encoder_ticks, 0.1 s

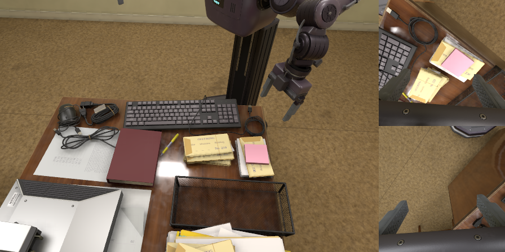R joints -16 140 28 104 -79 47 129, 442 -319 310, 0 0 -100, 0 100 0, 110. L joints 28 129 -30 127 -58 29 105, 340 426 197, 16 -10 -98, 24 97 -6, 100. Torso joints 632. Camera 932 691 790, -43 -48 -76, -75 66 1
1864,3645,2366,3227,1153,2580,3512,110,2363,3511,1708,3490,1383,2384,3244,100,632

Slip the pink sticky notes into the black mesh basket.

1863,3645,2366,3227,1154,2579,3513,110,2407,3490,1588,3463,1471,2357,3115,100,632
